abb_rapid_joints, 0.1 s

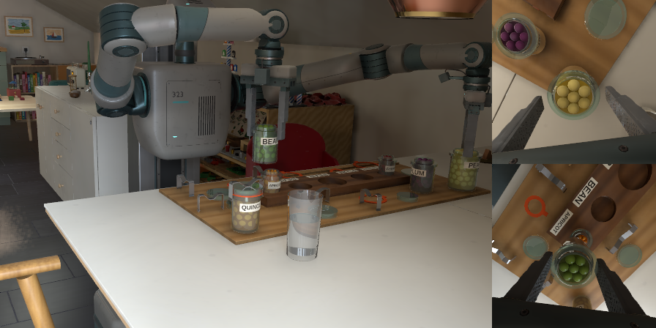R joints 118 16 -94 94 -64 92 -44, 553 -3 933, 0 0 -100, 85 52 0, 71. L joints 115 46 -118 47 109 -95 37, 699 579 875, 0 0 -100, -64 77 0, 103. Torso joints 461. Base. Camera 1633 -708 1171, -83 50 -24, 51 86 3
T_ROB_R: MoveAbsJ [117.6,15.9,-94.3,93.7,-63.6,91.8,-44.5], vmax, fine, tool0;
T_ROB_R: g_MoveTo 71.0;
T_ROB_L: MoveAbsJ [115.5,46.5,-118.5,47.3,108.9,-94.7,37.1], vmax, fine, tool0;
T_ROB_L: g_MoveTo 102.7;
Set_torso [461.2];
Set_base [0.0,0.0,0.0];

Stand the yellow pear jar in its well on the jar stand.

T_ROB_R: MoveAbsJ [117.7,15.9,-94.3,93.7,-63.6,91.8,-44.5], vmax, fine, tool0;
T_ROB_R: g_MoveTo 61.0;
T_ROB_L: MoveAbsJ [114.1,47.5,-118.1,49.3,108.3,-93.0,38.1], vmax, fine, tool0;
Set_base [-0.2,0.0,0.0];
